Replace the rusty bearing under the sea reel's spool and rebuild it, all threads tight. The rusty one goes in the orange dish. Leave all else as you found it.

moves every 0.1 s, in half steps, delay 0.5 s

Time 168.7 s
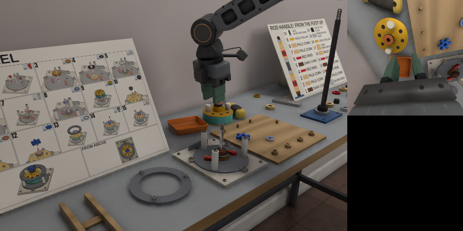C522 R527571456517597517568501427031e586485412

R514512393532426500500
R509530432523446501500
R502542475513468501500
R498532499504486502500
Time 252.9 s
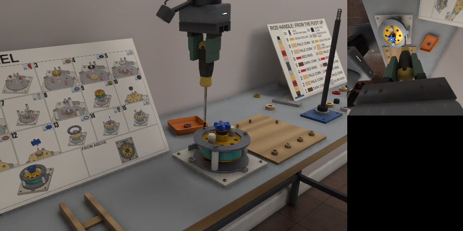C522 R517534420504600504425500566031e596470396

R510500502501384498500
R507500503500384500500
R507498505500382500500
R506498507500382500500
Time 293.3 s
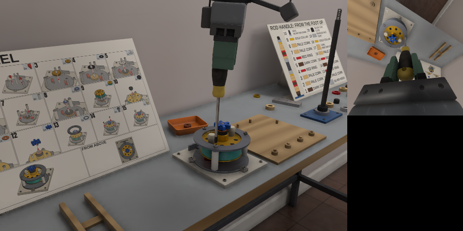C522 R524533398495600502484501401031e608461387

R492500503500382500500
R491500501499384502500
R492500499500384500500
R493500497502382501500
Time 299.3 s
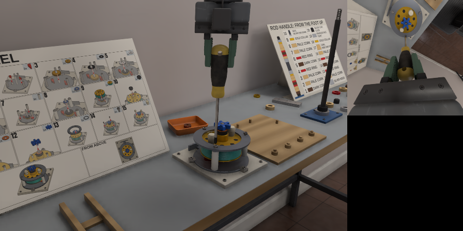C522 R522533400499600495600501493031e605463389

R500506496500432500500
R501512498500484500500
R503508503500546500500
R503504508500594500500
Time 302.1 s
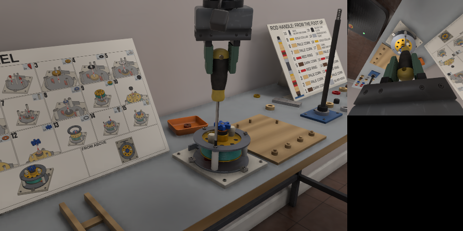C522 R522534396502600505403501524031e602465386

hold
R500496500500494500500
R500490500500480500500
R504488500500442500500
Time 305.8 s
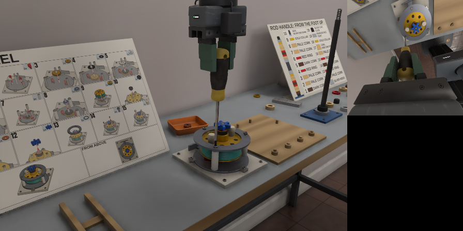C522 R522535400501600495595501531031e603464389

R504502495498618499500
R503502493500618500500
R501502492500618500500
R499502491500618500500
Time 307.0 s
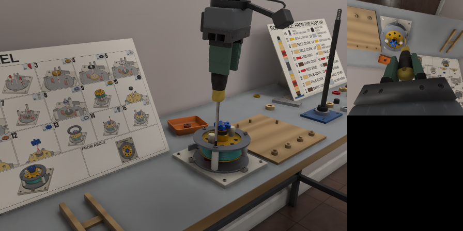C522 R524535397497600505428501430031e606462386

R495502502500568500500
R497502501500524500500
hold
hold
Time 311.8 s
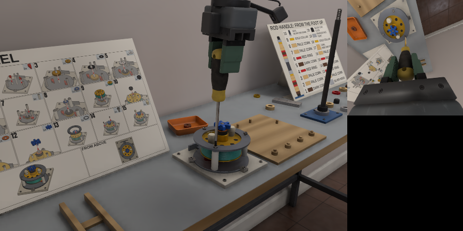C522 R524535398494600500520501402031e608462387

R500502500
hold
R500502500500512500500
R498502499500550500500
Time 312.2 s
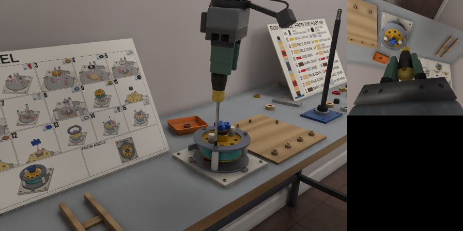C522 R524535397496600504445501416031e607462387

R494502498498592499500
R493502497498614499500
R494502498500610500500
R496502498500572500500
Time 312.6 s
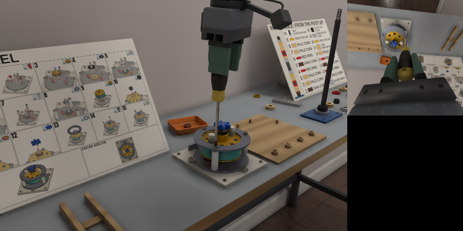C522 R524535397496600504440501420031e607462387

R498502499499532502500
hold
hold
R500502500500490500500
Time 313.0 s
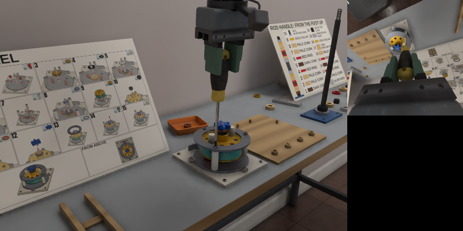C522 R523535396499600505408501461031e605463386

R502500501500476500500
R502492501500478500500
R502484501500486500500
R501478503500464500500
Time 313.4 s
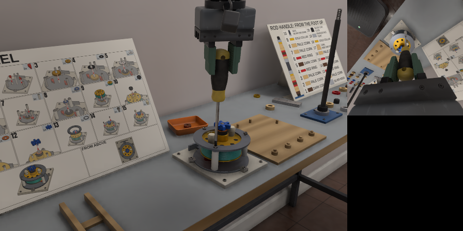C522 R523535396500600506401501489031e604464386

R501476503500432500500
R504478506500412500500
R509482510500402500500
R514486514500398500500
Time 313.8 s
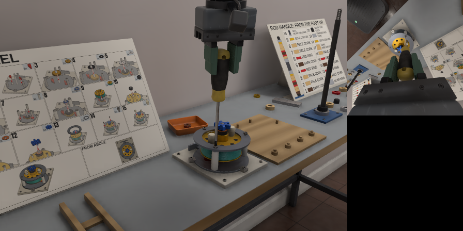C522 R523534396499600506403501476031e605463386

R516490518502398501500
R516494520502398501500
R518494520500398500500
R519494521500398500500
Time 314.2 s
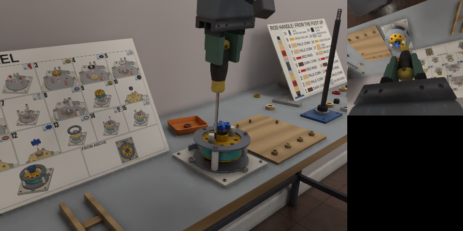C522 R523529397496600505428501431031e608461387

R519494521502398501500
R520494519502398501500
R518494520501398498500
R519494521501398498500
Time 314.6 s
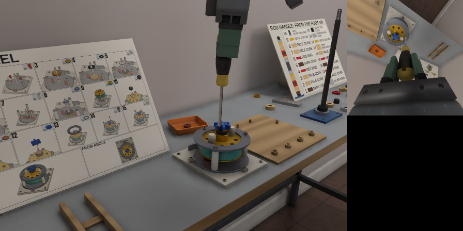C522 R526527400494600502487501401031e611460388

R519494521500398500500
R520494519499398502500
R520494519502398501500
R518496520502396501500
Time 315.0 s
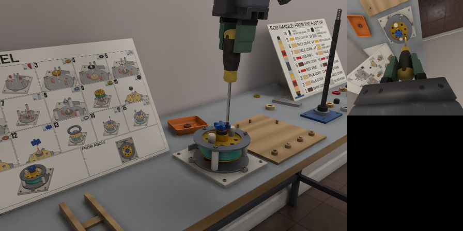C522 R531526405495600496568501426031e615459389

R516500518500396500500
R514508514500398500500
R509514510500402500500
R506520507500420500500
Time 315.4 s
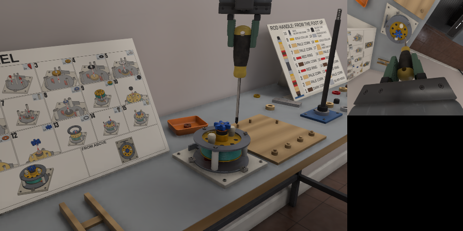C522 R536525410499600494600501494031e616458390

R503524503502444501500
R500516500502472501500
hold
R500500500500498500500
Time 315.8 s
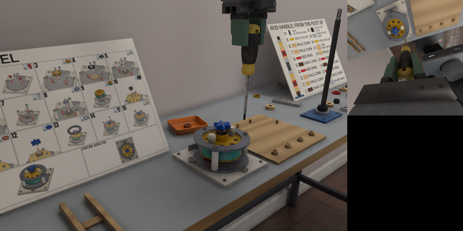C522 R539525413503600495581501559031e616458391

hold
hold
hold
hold
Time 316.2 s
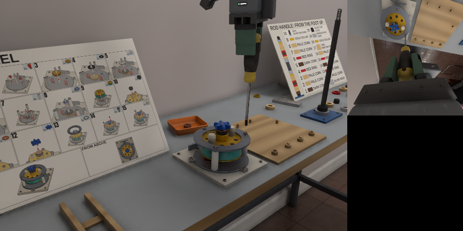C522 R539530414505600497548500587031e615459391

R500508500
R500518500
R500522500498500499500
R500518500
R500510500
hold
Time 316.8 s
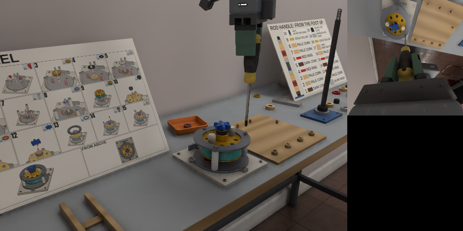C522 R539530414505600497548500588031e615459391

hold
R503504503500550500500
R504504506500600500500
R506504507500616500500
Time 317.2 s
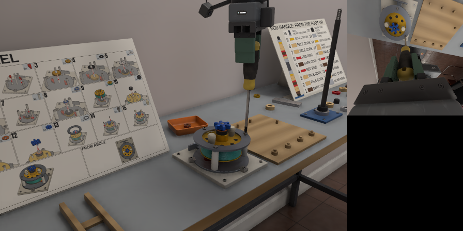C522 R539534414505600496548501588031e614459392

R507502505500618500500
R507502503500620500500
R508502501500620500500
R507502499500618500500
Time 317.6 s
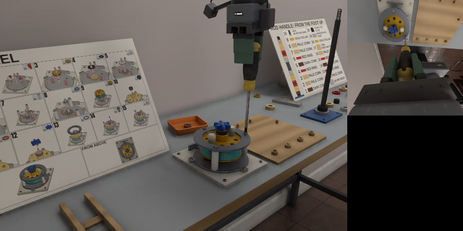C522 R540534414504600495568501573031e614459392

R508502497500618500500
R506502496498618499500
R506502496498618499500
R503502493498618499500
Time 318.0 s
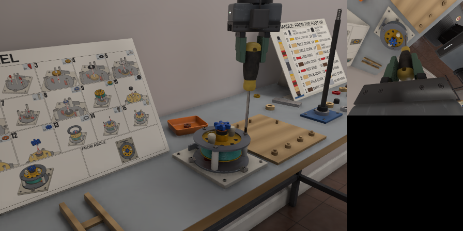C522 R541534415498600494598501482031e618458391

R503502493500618500500
R501502492500618500500
R499502493500618500500
R497502492498618499500
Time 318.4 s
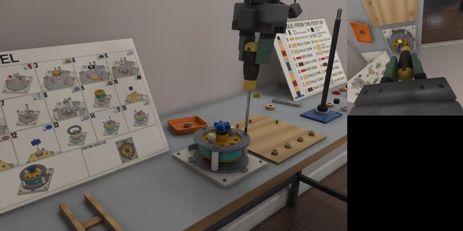C522 R543534414494600498547501412031e622457390

R496502494498620499500
R495502496500620500500
R493502495500618500500
R492504499500618500500
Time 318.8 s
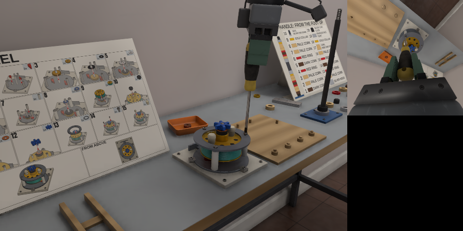C522 R543534413494600503472501404031e623456389

R492504499500618500500
R493504501500618500500
R492504503500610500500
R497504503500568500500
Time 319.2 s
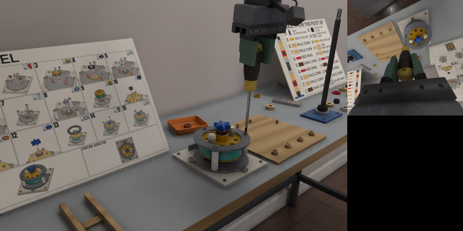C522 R542534411499600506404501473031e620457389

R499504502500524500500
hold
R500504500500500500500
hold
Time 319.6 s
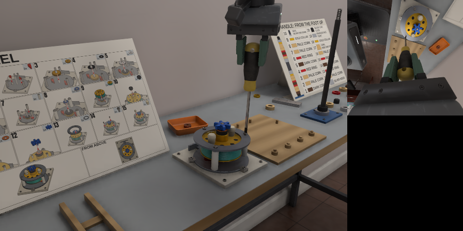C522 R540534411504600505417501556031e616458390

R500502500
R500496500500494500500
R500490500500480500500
R504488500500442500500
R507492499500404500500
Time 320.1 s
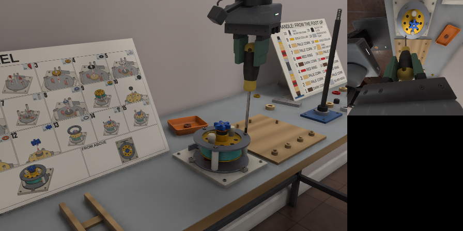C522 R540534411505600504424501565031e616458390

R507496499500386500500
R506500500500384500500
R507500503500384500500
R509500504500384500500
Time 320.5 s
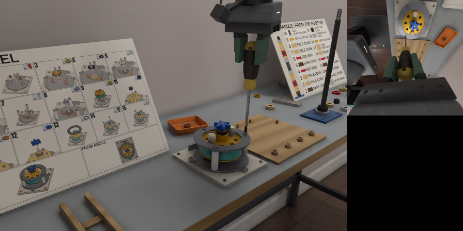C522 R540533411504600505412501548031e617458389

R507500505502382501500
R506500507502382501500
R503498508501384498500
R501500509501384498500
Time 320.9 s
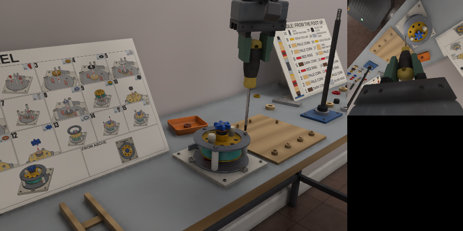C522 R542533411499600506407501464031e621457389

R499500508502382501500
R499500508501382503500
R497500507500384500500
R495500507501384498500
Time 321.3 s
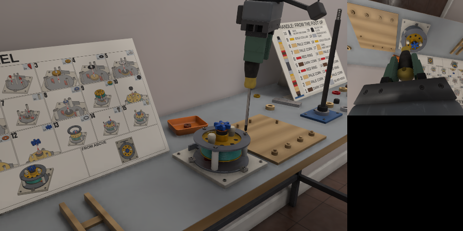C522 R543532412495600503469501405031e623456389

R493500506502382501500
R494500504499382502500
R493500501500382500500
R492500499502382501500
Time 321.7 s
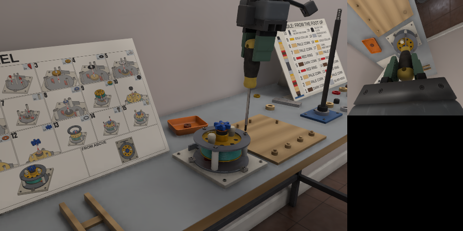C522 R543533414494600497553501415031e622457390

R493500497502384501500
R493498497500384500500
R493500495500382500500
R496502494500390500500
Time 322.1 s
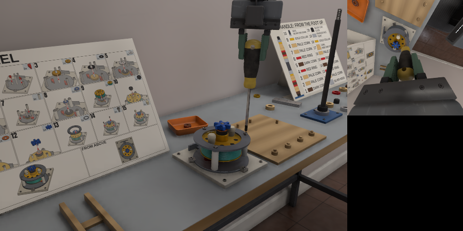C522 R541533415498600494599501488031e618458391

R497506497500432500500
R500510500500484500500
R503508503500546500500
R504504506500594500500
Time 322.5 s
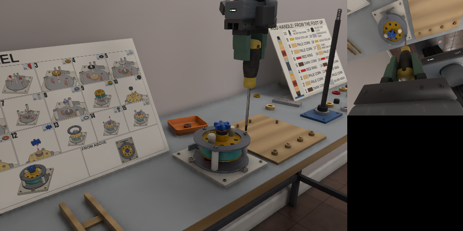C522 R540533415503600495579501561031e616459392

R507502505500616500500
R507502505500620500500
R507502503500620500500
R508502501498618499500
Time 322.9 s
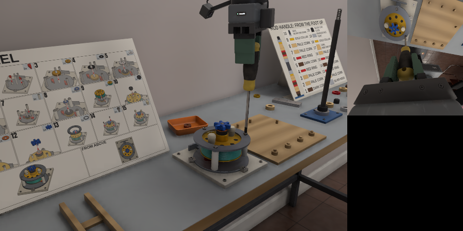C522 R539534414505600496554501584031e614459392

R507502499500618500500
R508502497500618500500
R506502496498618499500
R504502495498618499500
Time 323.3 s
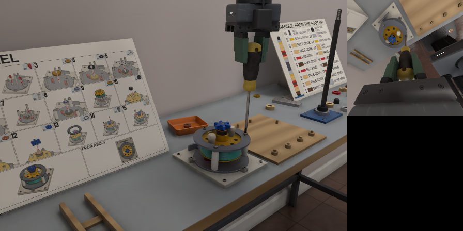C522 R541534415499600494600501503031e617458392

R503502493500618500500
R503502493500618500500
R500502494498618499500
R499502493498618499500
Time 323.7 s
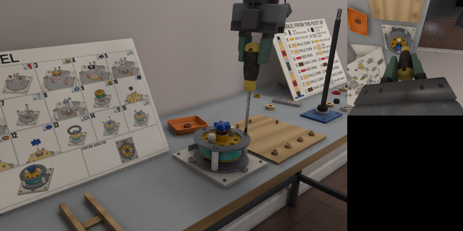C522 R543534415495600496573501432031e620457391

R497502492500618500500
R496502494500618500500
R493502495498618499500
R493502497500618500500
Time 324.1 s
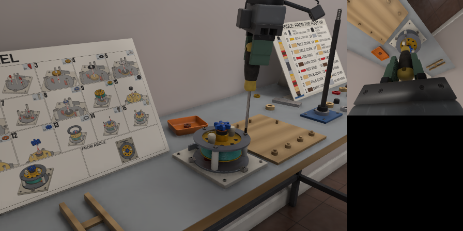C522 R543534413494600501493501400031e623456389

R493504497500618500500
R492504499500618500500
R493504501500620500500
R492504503500612500500
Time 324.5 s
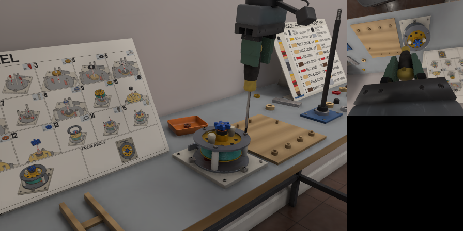C522 R542534411498600506412501452031e621457389

R497504503500568500500
R499502502500524500500
hold
hold
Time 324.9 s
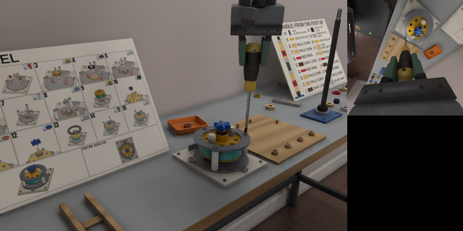C522 R541534411503600506404501528031e618458389

R500496500500494500500
R500490500500480500500
R503488499500442500500
R507492499500404500500
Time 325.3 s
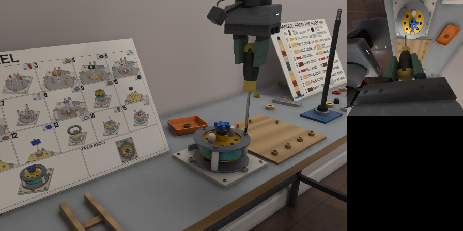C522 R540534411505600504424501566031e616458390

R509496499500386500500
R509500499500382500500
R507500503500384500500
R507500503500384500500
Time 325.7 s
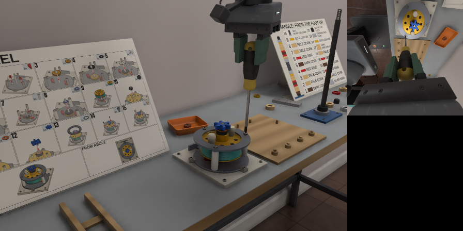C522 R540533411504600505413501548031e617458389

R507500505502384501500
R504500506502382501500
R503498508501382498500
R501500509501384498500
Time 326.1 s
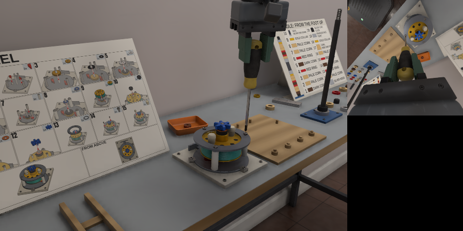C522 R542533411499600506407501464031e621457389

R501500509502384501500
R499500508500382500500
R497500507500382500500
R495500507500384500500
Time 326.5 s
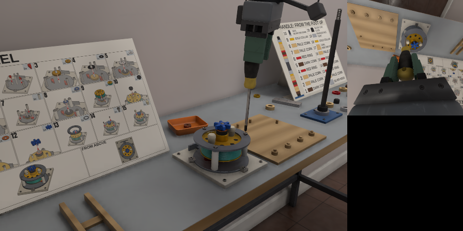C522 R543533412495600503458501409031e623456388

R496498505502384501500
R492500503502382501500
R490500502500382500500
R491500501500382500500
